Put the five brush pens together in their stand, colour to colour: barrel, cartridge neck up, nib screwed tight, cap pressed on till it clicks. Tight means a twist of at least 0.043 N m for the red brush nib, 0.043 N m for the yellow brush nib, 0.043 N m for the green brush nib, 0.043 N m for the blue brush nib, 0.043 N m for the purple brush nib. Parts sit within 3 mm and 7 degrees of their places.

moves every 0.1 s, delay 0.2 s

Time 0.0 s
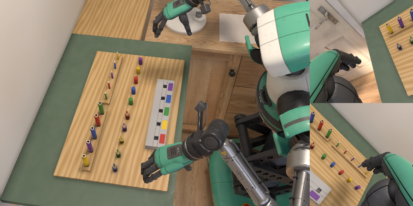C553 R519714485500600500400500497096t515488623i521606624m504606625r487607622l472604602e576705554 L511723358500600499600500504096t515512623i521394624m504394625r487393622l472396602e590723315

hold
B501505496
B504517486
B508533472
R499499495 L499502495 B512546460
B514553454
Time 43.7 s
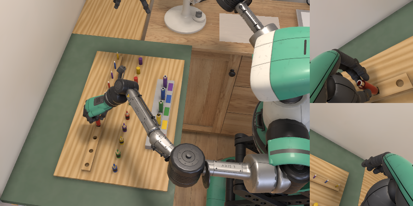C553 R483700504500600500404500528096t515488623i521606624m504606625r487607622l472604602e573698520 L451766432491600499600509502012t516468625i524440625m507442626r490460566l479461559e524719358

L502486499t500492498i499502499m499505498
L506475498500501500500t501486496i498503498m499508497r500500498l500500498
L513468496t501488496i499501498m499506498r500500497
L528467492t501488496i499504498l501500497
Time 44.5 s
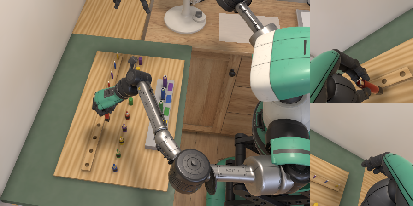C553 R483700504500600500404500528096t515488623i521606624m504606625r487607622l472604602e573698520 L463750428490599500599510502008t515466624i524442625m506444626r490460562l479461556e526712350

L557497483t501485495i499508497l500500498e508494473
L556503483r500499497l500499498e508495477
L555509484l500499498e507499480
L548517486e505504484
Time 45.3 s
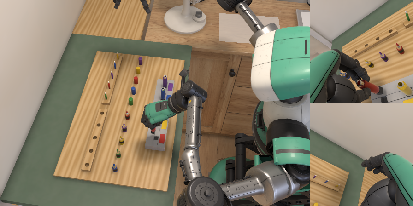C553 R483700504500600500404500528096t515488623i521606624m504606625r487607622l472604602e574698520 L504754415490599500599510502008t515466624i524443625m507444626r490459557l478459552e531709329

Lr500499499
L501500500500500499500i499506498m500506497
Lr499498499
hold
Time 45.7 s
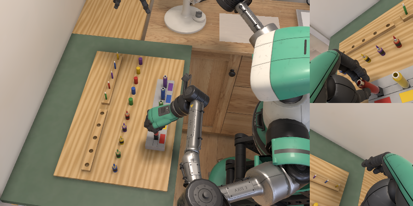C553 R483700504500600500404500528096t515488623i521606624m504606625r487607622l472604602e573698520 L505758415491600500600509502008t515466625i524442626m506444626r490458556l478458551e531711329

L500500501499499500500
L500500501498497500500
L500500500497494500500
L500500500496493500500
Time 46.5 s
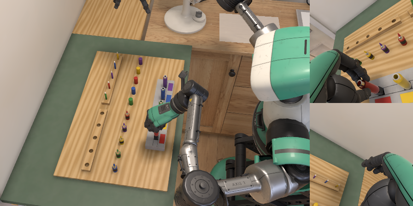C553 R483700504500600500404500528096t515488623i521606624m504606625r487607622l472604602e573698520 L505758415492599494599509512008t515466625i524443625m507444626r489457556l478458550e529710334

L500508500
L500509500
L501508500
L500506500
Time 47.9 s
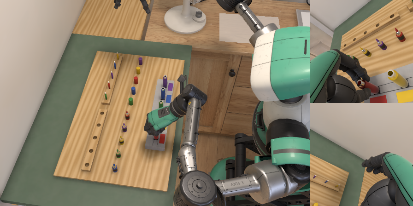C553 R483700504500600500404500528096t515488623i520606624m504596625r487602622l472603603e573698520 L505764415492599494599509512008t515466625i524443625m507444626r489457556l478458550e528713335

Rr502484459l505472452
Rm501498492r501498486l501496470
Rm501500494r500500498l500501493
Rr500500498l500500498
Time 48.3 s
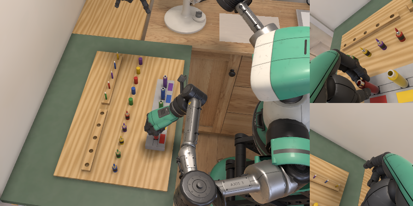C553 R483700504500600500404500528072t515488623i515605624m506544580r490540572l480537570e573698520 L505764415492599494599509512008t515466625i524443625m506444626r489457556l478458550e528713335

Rm500500497r500501496
hold
hold
hold
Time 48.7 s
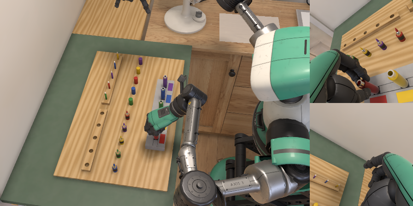C553 R483700504500600500404500528072t515488623i515605624m506544574r490540568l479539561e573698520 L505764415492599494599509512008t515466625i524443625m506444626r489457556l478458550e528713335

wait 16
R498503497t500502501i500494502 L500500500t501490497m500504498
R494508493500499501500t500507502i500487502 L500501500t500496499i499502499m500502499
R488516487500498501500t500512501i500484501 Lt500501500i500499500m500499500
R483524483500497501500t500513501i500488500 Lt500501500i500499500m500499500
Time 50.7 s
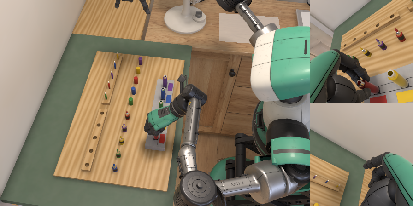C553 R482701503500600500404500528070t515488623i515603625m506544574r490540566l479539560e573698520 L505764415492599494599509512008t515466625i524443625m506444626r489457556l478458550e528713335

R479533478500497500500t500510500i500491500 Lt500502500i500498500m500498500
R477538476500497501500i500489500 L500499500t500502500i500498500m500498500
R477541475501496501500i500488500 L501495500t500504500i500495500m500495500
R478541476500496501500t500501498i500489500 L501487500t500508500i500491500m500488500r500501502l500501501
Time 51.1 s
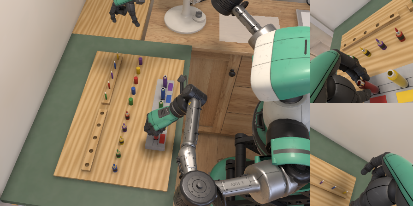C553 R475712496499600500403500525047t515503627i515586626m506544574r490540566l479539560e570702519 L505764415492599494599509512012t515469625i524441625m506442626r489457556l478458550e528713335

R479542476500497501500t500507499i500488500 L501475498t500513499i500486500m500484499r500502506l501502505e503488498
R479544478500497502500t500510500i500495500 L502465495t500510499r500502504l500502504e506481494
R480546479t500511500i500494500 L505459485501501500500i499493500r500502506l501501506
R482545481500497501500t500511500 L508456475501502499500t500502500r500501505e517479472
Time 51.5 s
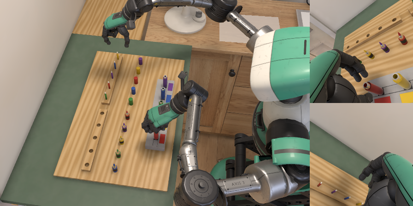C553 R466729486498600500402498520035t515508624i515571626m506543574r490540566l479539560e564708516 L505757414492599494599509512034t515478625i524429625m506429626r490458559l478460553e529711335

R485548482500497501500t500511500 L512459465501502498500l501500504e524479462
R487547485t500500499i500498500 L513462460501503498500e527486460
R491547489500499501500t500510498i501488497m500500499r500500499l500501498 L515468458501503497500r500500502e528497458
R493538494t500502500i499500500m500500501r500499500l500500499 L514467457501503497500
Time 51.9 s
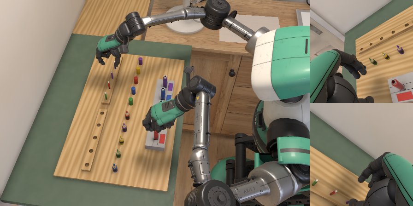C553 R458749478497600500401497516020t515521625i515568626m506543574r490540566l479539560e560714513 L509740403493600495599508510042t515482624i523425625m506425625r490460565l479461558e535702324

R497527497t500504501i499502500m500500501r500499500 L515469455501504498500
R500517499t500499501i499504501m500500501r500500501 L516471454501504498500
R501507500t500502500i500503500 L516473453502503497500
L515474453502503497500
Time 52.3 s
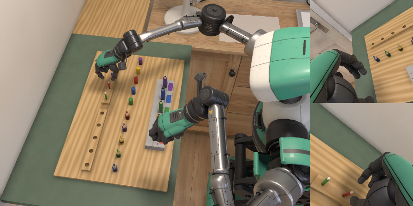C553 R456763476496600500401496515016t515524624i515566625m506543575r490540566l478539559e558721512 L514728386495600497600505505042t515482624i523425625m506425625r490460566l479461559e548703307

L514478457501503498500
L512482463501503498500
L509488473
L506493483500501499500
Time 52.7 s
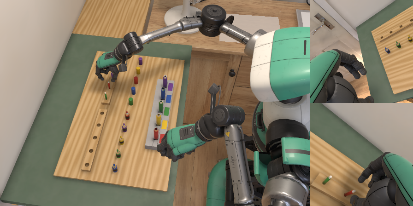C553 R456765476496600500401496515015t515525624i515568625m506543575r490540566l478539559e558722512 L520718367498600500600502501042t515482624i523425625m506425625r490460566l479461559e562708294

L503497492
R500500500
hold
hold
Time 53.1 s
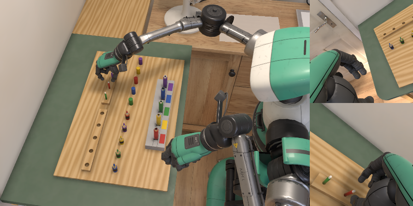C553 R456765476496600500401496515015t515526624i515568625m506543575r490540566l478539559e558722512 L522715361500600500600500499042t515482624i523425625m506425625r490460566l479461559e568711290

hold
R500504500501500500500t500502500i500498500
R501509500502499500500t500505500i500496500
R501513500i500496500
R500513501t500504500i500495500
R500511501t500504500i500495500
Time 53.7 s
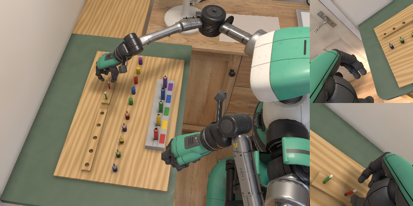C553 R456766476496600502401496514013t515527624i515566625m506543575r490540566l478539559e558722512 L522715361500600500600500500042t515482624i523425625m506425625r490460566l479461559e568711290

R500507500i500495500
Rt500504500i501495500
R500501500t500504500i501495500
Ri501495500
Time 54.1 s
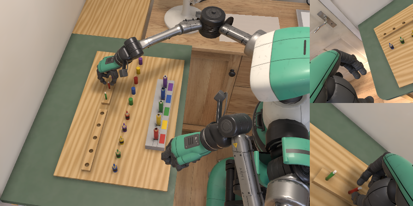C553 R456771476496600502401496514005t515532624i515560625m506543575r490540566l478539559e558724512 L522715361500600500600500500042t515482624i523425625m506425625r490460566l479461559e568711290

Rt499504500i500495500
Rt499504500i500495500
Rt500503499i500497499m500500499r500500499
Rt501505498i501494497m500500497r500500497l501501498
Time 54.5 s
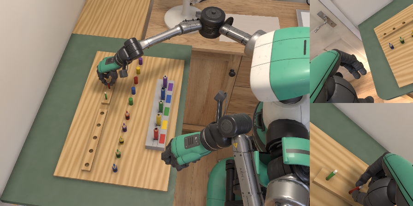C553 R456771476496600502401496514000t515536624i516556626m506543575r490540566l478539559e558724512 L522715361500600500600500500042t515482624i523425625m506425625r490460566l479461559e568711290

hold
Rt501510498i501492498m500500497r500500497l501501497
R501499500m500500497r500500497
R501494499m500500497r500500497l500500498
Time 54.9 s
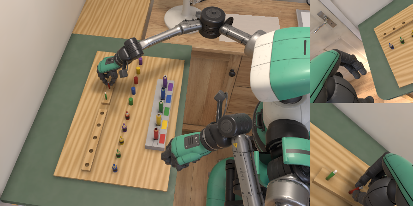C553 R456771476496600502401496514000t515536624i516554626m506543572r490540564l479539558e558724512 L522715361500600500600500500042t515482624i523425625m506425625r490460566l479461559e568711290

R501488499
R504481495m500500497r500501498l500501498
R509478490
R517476479
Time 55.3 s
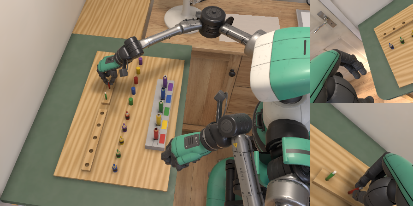C553 R456769476496600502401496514000t515536625i516553626m506543569r490540561l479540555e558723512 L522715361500600500600500500042t515482624i523425625m506425625r490460566l479461559e568711290

R525477468m500501499r499501499e504486502
R530479461
R532481459
R533484458 L500500500
